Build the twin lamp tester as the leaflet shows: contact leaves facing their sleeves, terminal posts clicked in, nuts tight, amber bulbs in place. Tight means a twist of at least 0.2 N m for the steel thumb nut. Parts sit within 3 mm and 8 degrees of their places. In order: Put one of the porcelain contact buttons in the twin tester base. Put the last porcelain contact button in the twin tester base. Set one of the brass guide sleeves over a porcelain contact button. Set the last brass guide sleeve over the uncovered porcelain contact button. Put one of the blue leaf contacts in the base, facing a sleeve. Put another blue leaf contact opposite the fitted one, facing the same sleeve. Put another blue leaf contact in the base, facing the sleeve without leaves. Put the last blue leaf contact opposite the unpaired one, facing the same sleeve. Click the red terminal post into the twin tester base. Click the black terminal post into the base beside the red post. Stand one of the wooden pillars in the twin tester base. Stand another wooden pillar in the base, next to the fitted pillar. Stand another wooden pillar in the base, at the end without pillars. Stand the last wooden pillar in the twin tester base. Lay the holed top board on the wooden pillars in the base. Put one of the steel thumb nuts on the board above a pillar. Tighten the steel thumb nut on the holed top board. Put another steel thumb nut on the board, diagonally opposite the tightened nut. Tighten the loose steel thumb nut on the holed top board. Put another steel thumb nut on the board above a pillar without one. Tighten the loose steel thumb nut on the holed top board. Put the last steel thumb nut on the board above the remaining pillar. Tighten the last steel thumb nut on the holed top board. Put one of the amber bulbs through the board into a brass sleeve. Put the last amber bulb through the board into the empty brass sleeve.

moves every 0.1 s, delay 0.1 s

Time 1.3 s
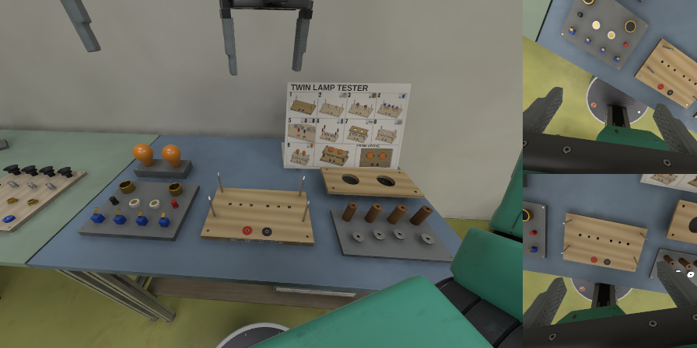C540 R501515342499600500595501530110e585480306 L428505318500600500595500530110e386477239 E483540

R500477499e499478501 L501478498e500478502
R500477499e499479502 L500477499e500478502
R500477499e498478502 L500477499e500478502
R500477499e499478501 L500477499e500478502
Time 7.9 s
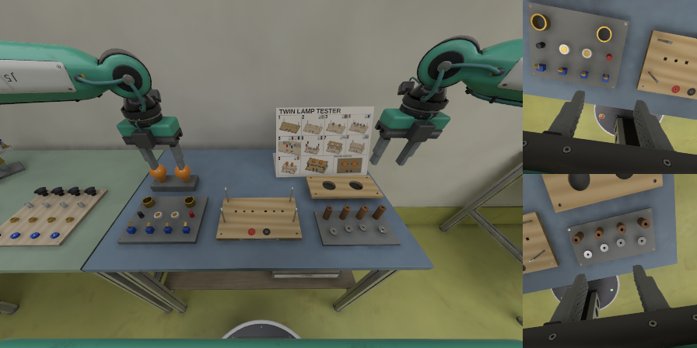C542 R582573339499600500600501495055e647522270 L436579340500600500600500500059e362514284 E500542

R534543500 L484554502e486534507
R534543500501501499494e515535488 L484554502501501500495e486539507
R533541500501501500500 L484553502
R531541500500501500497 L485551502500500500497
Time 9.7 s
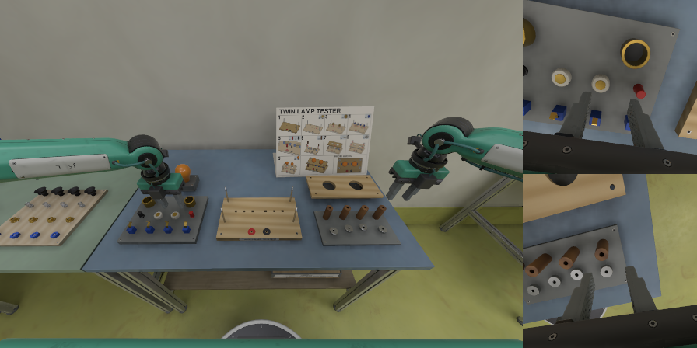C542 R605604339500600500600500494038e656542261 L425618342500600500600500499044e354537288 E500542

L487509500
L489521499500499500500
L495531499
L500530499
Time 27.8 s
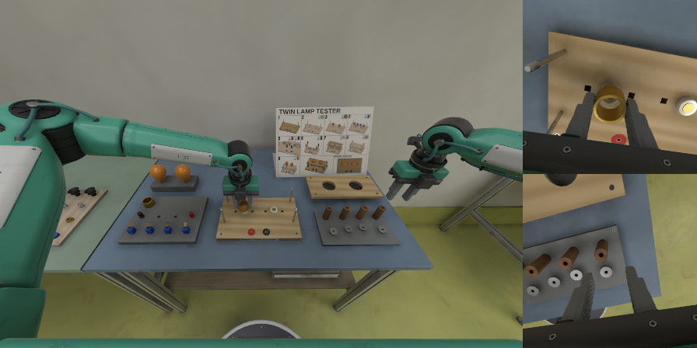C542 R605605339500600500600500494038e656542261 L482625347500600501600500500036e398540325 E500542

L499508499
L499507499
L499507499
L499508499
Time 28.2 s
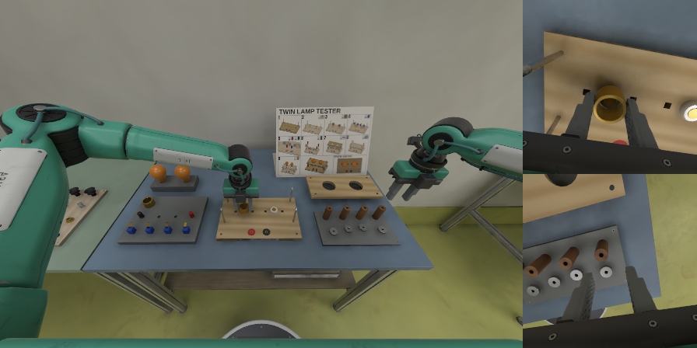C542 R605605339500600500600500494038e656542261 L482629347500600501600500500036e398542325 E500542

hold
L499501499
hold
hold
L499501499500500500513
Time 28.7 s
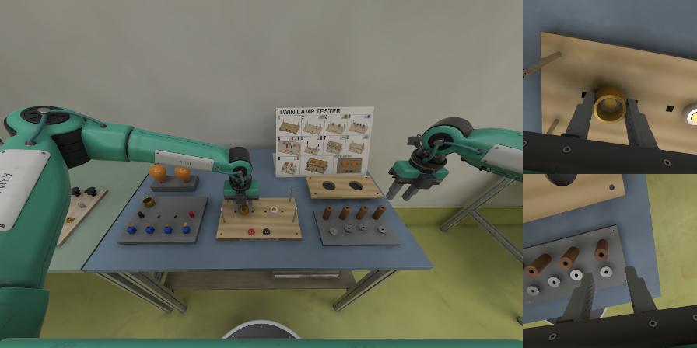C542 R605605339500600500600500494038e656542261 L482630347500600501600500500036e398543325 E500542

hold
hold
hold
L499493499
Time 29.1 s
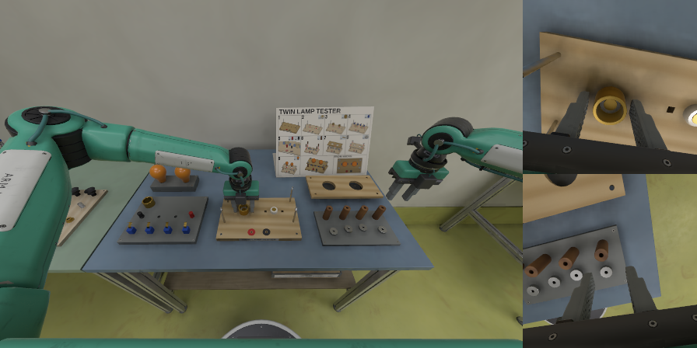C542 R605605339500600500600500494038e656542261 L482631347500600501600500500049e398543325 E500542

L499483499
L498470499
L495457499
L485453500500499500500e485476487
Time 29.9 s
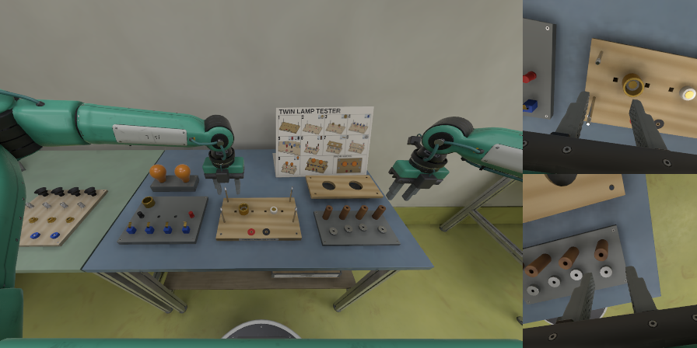C542 R605604339500600500600500494038e656542261 L466607349500600501600500501049e382532314 E500542

L443503505500499500500e460508472
L443504504e463509471
L443505504e466511471
L444505504500500501503e469511471
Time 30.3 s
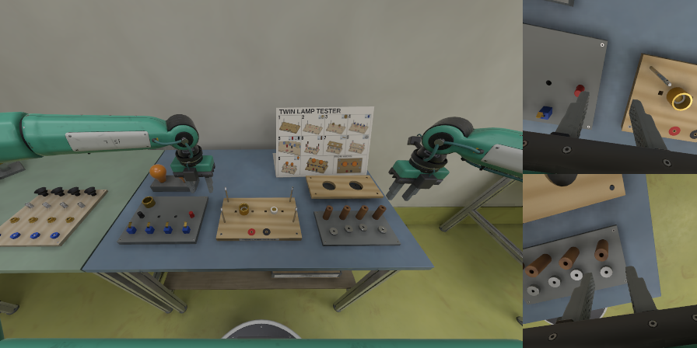C542 R605604339500600500600500494038e656542261 L446608351500600501600500502049e369535305 E500542

L444505504e472511471
L444505504500499500500e474510470
L443505504
L443504505
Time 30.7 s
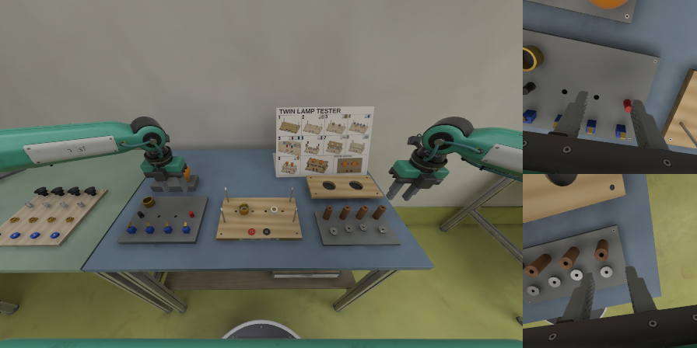C542 R605604339500600500600500494038e656542261 L420611353500600500600500503052e354540288 E500542

L444504505
L447508504
R500499499 L451516503500499501500e489509482
L462521502e494507490
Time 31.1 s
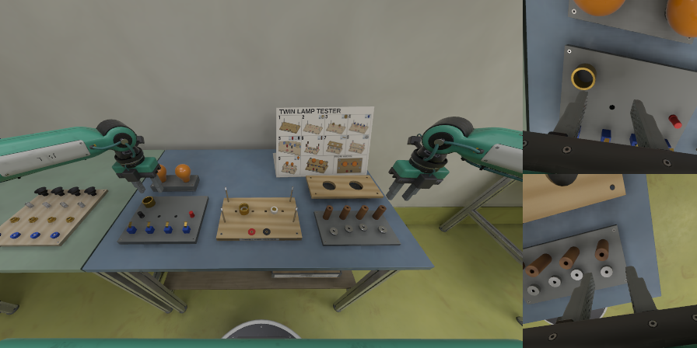C542 R605604339500600500600500494038e656542262 L397615355500600500600500503052e347545278 E500542

L480523501
L494518500
L500509500
hold
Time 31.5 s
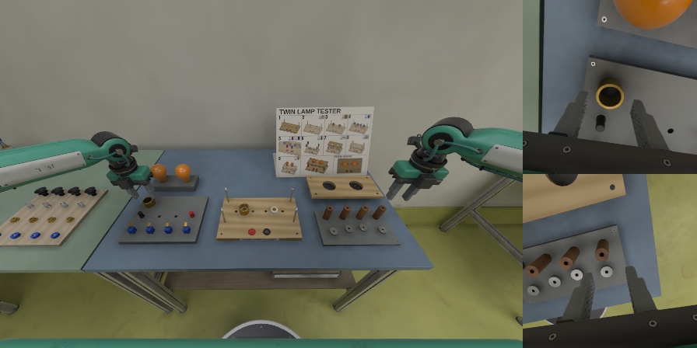C542 R605604339500600500600500494038e656542261 L392623355500600500600500504052e346548277 E500542

hold
hold
hold
L500507498
L500515498
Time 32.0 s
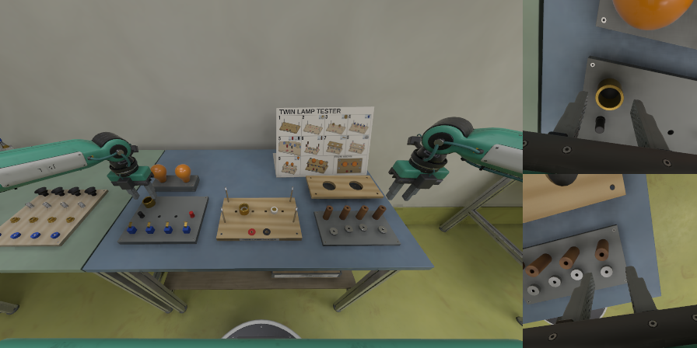C542 R605604339500600500600500494038e656542262 L392624356499600500600500504052e346548277 E500542

L499518498
L499515499
L500508499
hold
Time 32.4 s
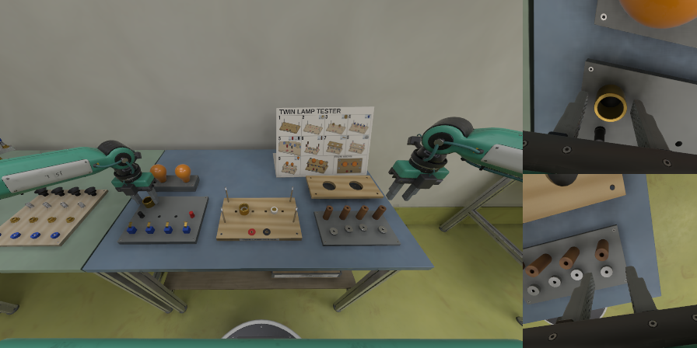C542 R605604339500600500600500494038e656542261 L392630355499600500600501504052e347550278 E500542

hold
L500499499500500499476
hold
hold
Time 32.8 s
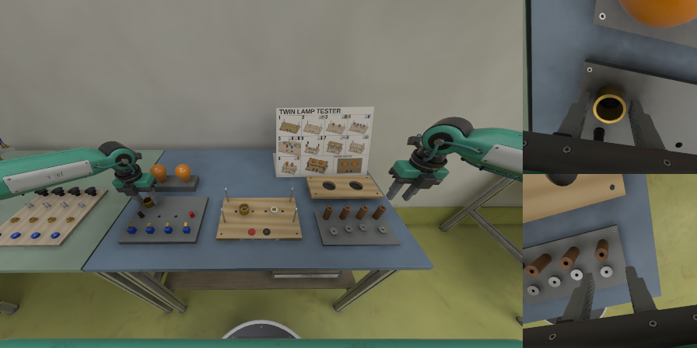C542 R605604339500600500600500494038e656542262 L392630355500600500600500504036e347550278 E500542

hold
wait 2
L501488499
L505477499500500500490
L520472498e505488507
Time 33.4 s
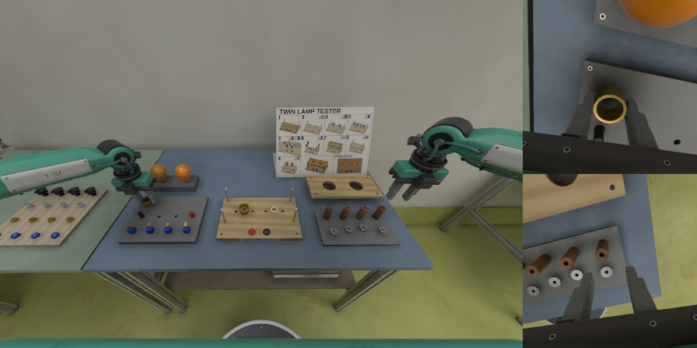C542 R605604339500600500600500494038e656542261 L393626355500600500600500504036e347549277 E500542

L537475496
L550483496
L556493495500501500500
L557499495e522491533
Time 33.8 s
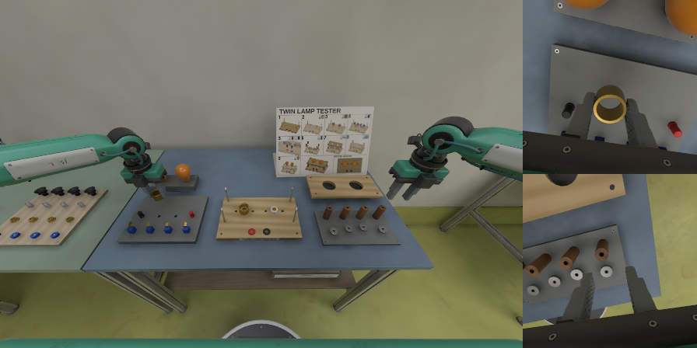C542 R605604339500600500600500494038e656542262 L408619354500600500600500504036e350545282 E500542

L557499495
L557498495
L557498495
L557498495500501500500e533493535
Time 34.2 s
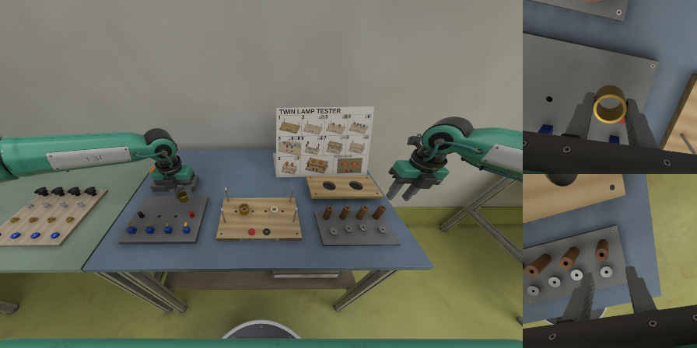C542 R605604339500600500600500494038e656542261 L432619353500600500600500503036e359542296 E500542

L557498495e535493534
L557498495e538493533
L556499495e539496531
L556498495e543497530
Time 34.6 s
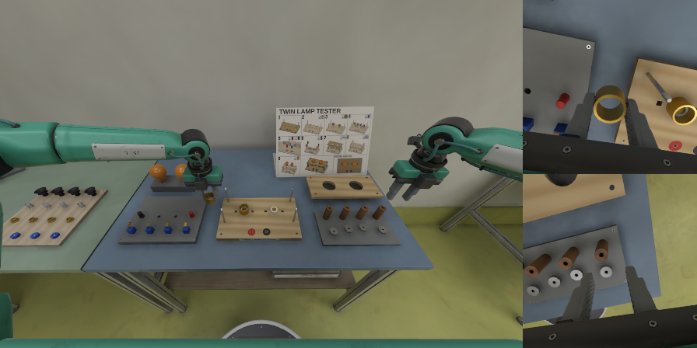C542 R605604339500600500600500494038e656542261 L456618351499600500600501502036e374539310 E500542

L557498495500501499500e545498528
L557498495e547499526
L556498495e547499523
L556499495e550501521
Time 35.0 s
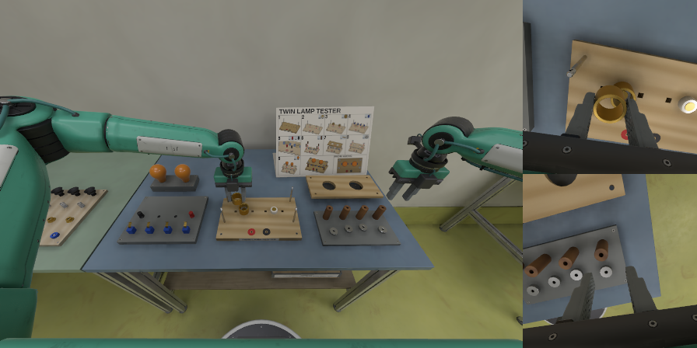C542 R605604339500600500600500494038e656542261 L480618349500600500600500501036e392538322 E500542

L556499495e551501518
L555502496
L550506496501501499500
L533514496
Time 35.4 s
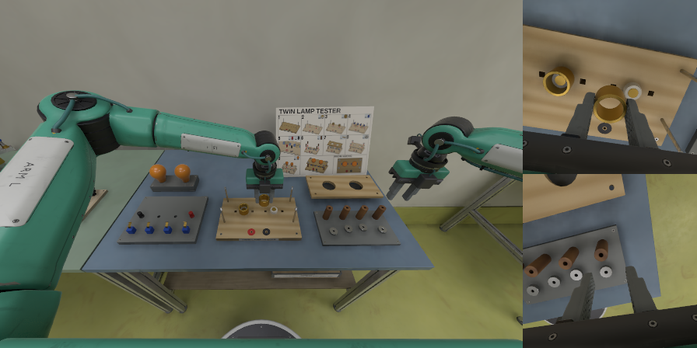C542 R605604339500600500600500494038e656542261 L504619348500600500600500501036e413538329 E500542

L514518498
L502513499
hold
L499499499
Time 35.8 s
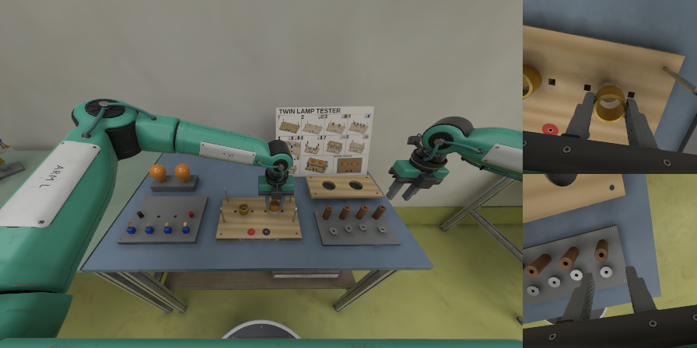C542 R605604339500600500600500494038e656542261 L510625347501600501600499501036e422542332 E500542

hold
hold
L499502500
L499506500
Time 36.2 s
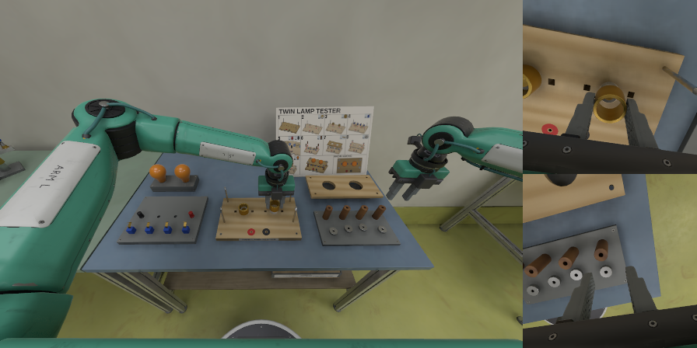C542 R605604339500600500600500494038e655542261 L510625347501600501600499501036e422542332 E500542

L499508499
L499507499
L499507499
L499507499
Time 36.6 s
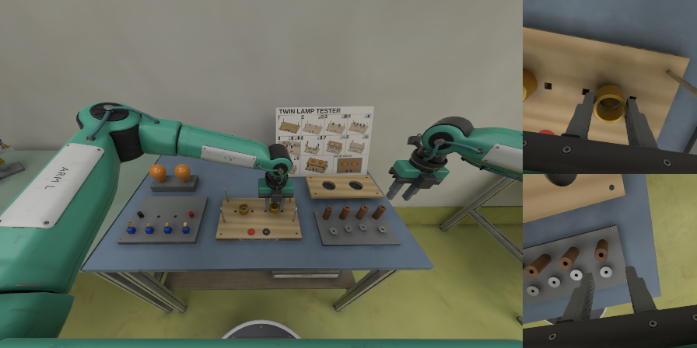C542 R605604339500600500600500494038e656542261 L510629347500600501600500500036e423545332 E500542

L499505499
hold
hold
L499501499500500500513
hold
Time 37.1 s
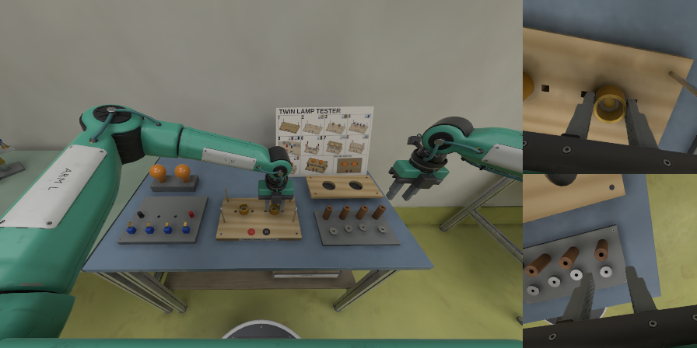C542 R605604339500600500600500494038e656542261 L510630348500600501600500500036e423545332 E500542

hold
hold
L499493500500499500500
L499483500500498500500
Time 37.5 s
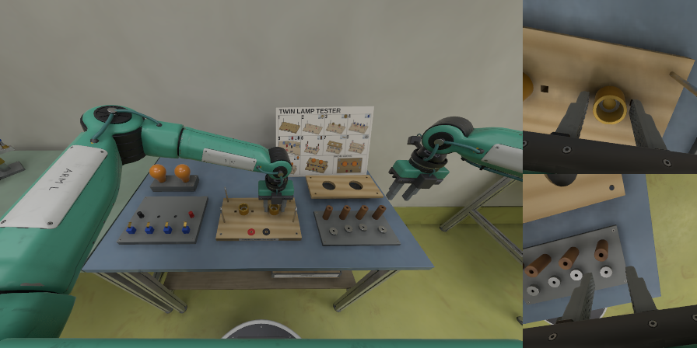C542 R605604339500600500600500494038e655542261 L510630347500600500600500501049e423545332 E500542

L498470499500488500500
L496460498500472500497e497474495
L491457497500460500500e491468492
L484461494500455500500
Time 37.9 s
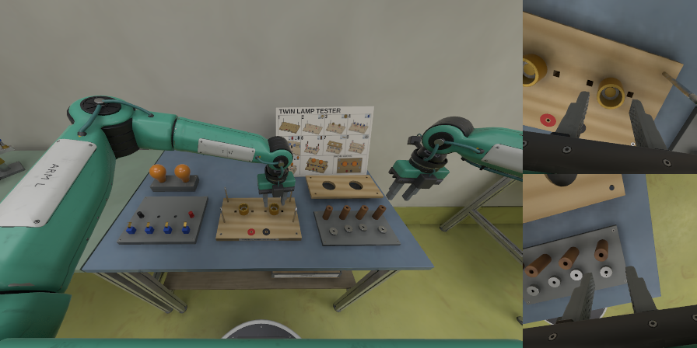C542 R605604339500600500600500494038e656542261 L509617347500600501596500527046e420535330 E500542

L474470492500454500500
L466479490500453501500
L457489488500453501496
L451496486500453500500e459484481
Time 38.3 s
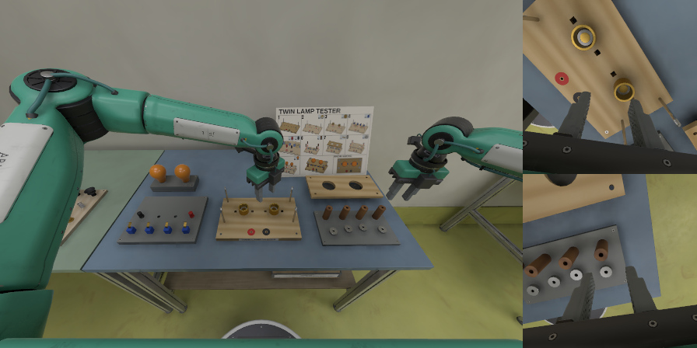C542 R605604339500600500600500494038e655542261 L500607345500600501565499576046e412528326 E500542

L447500484500453500500
L446502484500454500500
L446503484499454500497
L445502484499453500500e456495471
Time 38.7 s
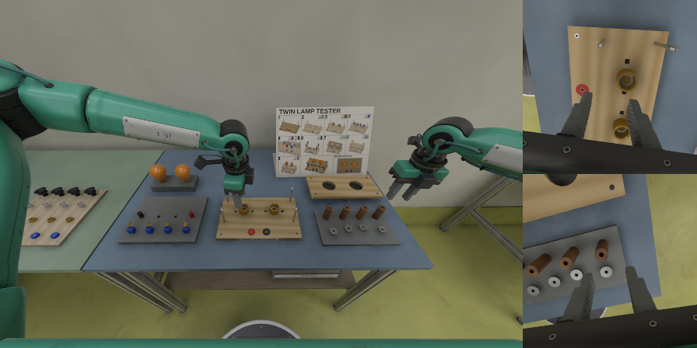C542 R605604339500600500600500494038e656542261 L477607338500600501496499600039e389522314 E500542

L445502484500453501500e457495468
L446502484500454501500e458499466
L447504484500454500497e458504464
L449505485500454500500e457513463
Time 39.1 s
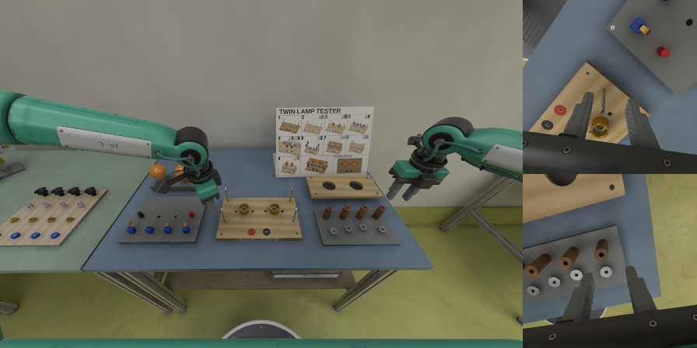C542 R605604339500600500600500494038e656542261 L457608333500600501441499581039e375521304 E500542

L456512487500454500500e463525470
L466521490499454501500e471531480
L478526494499461501500e482530491
L490526497500473501500
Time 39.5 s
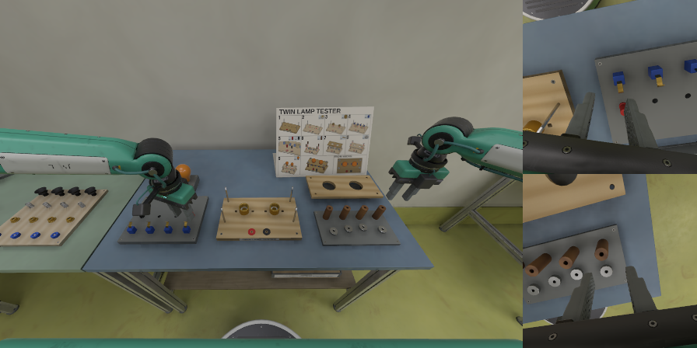C542 R605604339500600500600500494038e656542262 L438615327500600500402500519036e357533290 E500542

L497518498500484501500
L500508499
L500501499
L499499499501500500500
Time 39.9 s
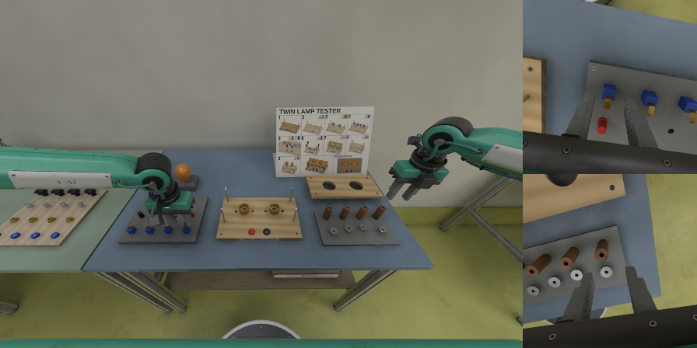C542 R605604339500600500600500494038e656542261 L436621327500600500400500499036e357535291 E500542

L499499499
hold
L500505500
L500515500
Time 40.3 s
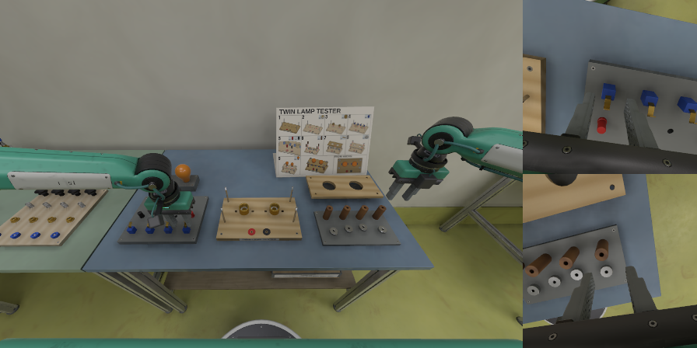C542 R605604339500600500600500494038e656542262 L436621327500600500400500499036e357536291 E500542

L500522500
L500523500e500520507
L500517499e498520504
hold
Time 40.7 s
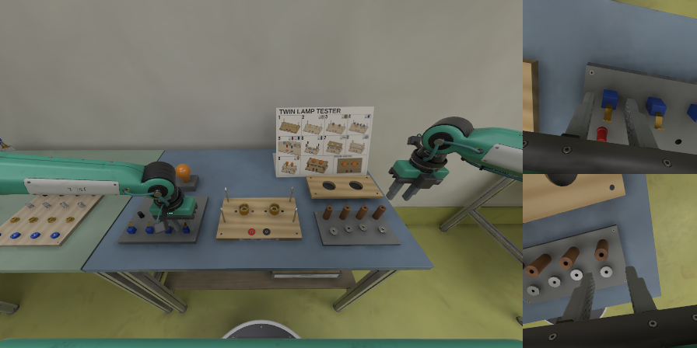C542 R605604339500600500600500494038e656542261 L436630327499600500400499499036e357542293 E500542

hold
L500499499
L500499499500500499473
hold
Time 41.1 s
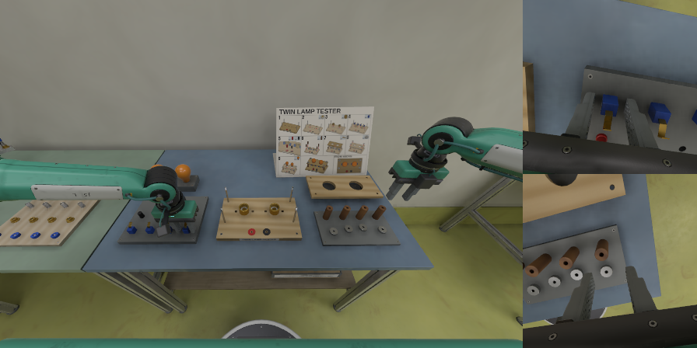C542 R605604339500600500600500494038e656542262 L436631327500600500400500499036e357543293 E500542

hold
hold
hold
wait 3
L499490500500501500500
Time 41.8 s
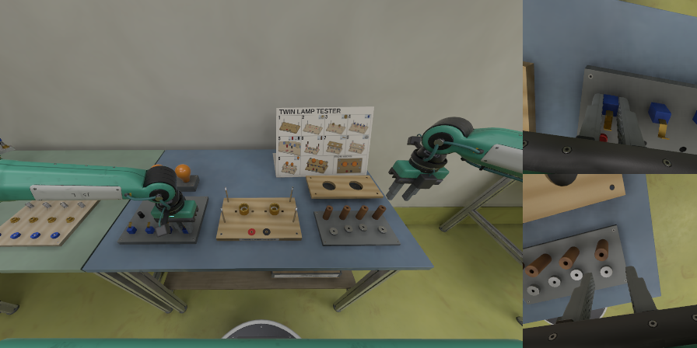C542 R605604339500600500600500494038e656542262 L437631327500600500400500499017e356543293 E500542

L500479500500503500500
L505466502500514500500
L511459505500525500500
L523460512500532501500e519478517
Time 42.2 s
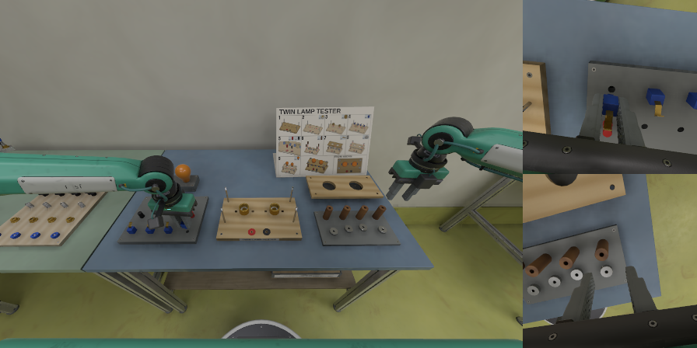C542 R605604339500600500600500494038e656542262 L439619328500600500402500518017e357538292 E500542

L534468518500533501500e528478528
L542476522500532500500e537483535
L545481523500531499500e539488535
L546485523500532499500
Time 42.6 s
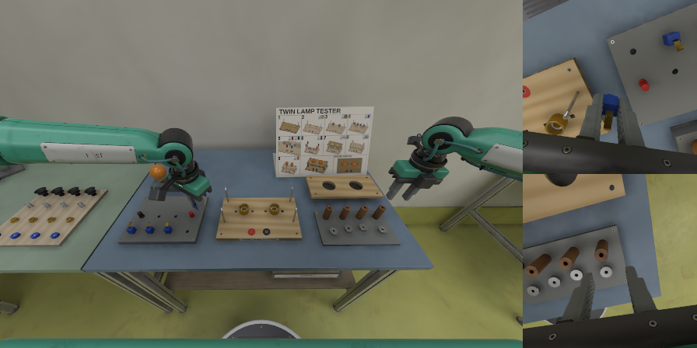C542 R605604339500600500600500494038e656542261 L455608337500600500420500560017e371531305 E500542

L545490523500534499500
L541504521501538499500
L535519517501541499500e535514527
L522535511500539499500e525521521
